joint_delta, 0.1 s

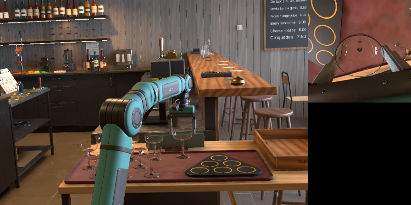R joints 31 18 72 0 89 -15, 732 -398 153, 0 0 -100, 27 96 0, 93. Camera -1024 -102 599, 98 -10 -17, -11 -99 -4

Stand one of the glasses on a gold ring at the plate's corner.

R552497488500516473494
